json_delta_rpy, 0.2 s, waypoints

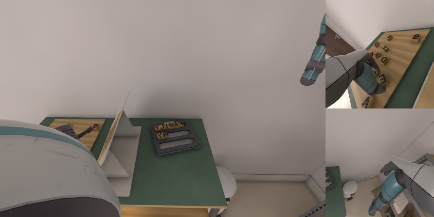R 597 76 1374, 0 0 -100, 100 0 0, 119, tips 21 -14 152, 30 130 154, 6 130 155. L 107 678 873, -1 3 -100, 33 -94 -3, 29, tips 22 -24 153, 22 -92 154, 9 -54 92. Base. Camera 154 65 1492, 53 60 -60, 75 -66 0

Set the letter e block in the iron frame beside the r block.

{"right": {"position": {"x": 0.2, "y": 0.1, "z": -0.1}, "thumb": {"thumb_x": 0.0, "thumb_y": 0.1, "thumb_z": 0.0}, "middle": {"middle_x": 0.0, "middle_y": -0.1, "middle_z": 0.0}}, "left": {"position": {"x": 0.0, "y": 0.0, "z": -15.0}, "grip": 0.20, "thumb": {"thumb_x": 0.0, "thumb_y": -5.0, "thumb_z": 0.0}, "index": {"index_x": 1.0, "index_y": 4.0, "index_z": 0.0}, "middle": {"middle_x": 0.0, "middle_y": 0.2, "middle_z": -0.3}}, "base": {"forward": 0.0, "left": 0.1, "turn_left": 0.0}}
